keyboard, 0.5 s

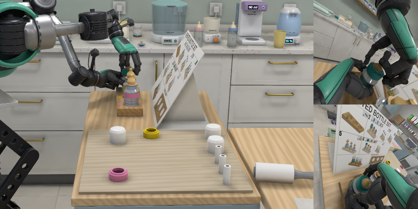R -97 527 1991, 0 100 0, 70 0 -71, 57, tips 15 10 124, 24 82 125, 6 82 125, -10 41 62, -21 39 56. L -102 576 1991, 93 36 9, 10 1 -100, 49, tips 15 -15 124, 24 -80 125, 6 -79 125, -10 -43 56, -22 -42 51. Base. Camera 642, 1 32 95, 100 -2 0

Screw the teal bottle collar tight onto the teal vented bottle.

R> d1 r1 q55 index -1 0 0 ring 0 0 3 little -1 0 3 L> x15
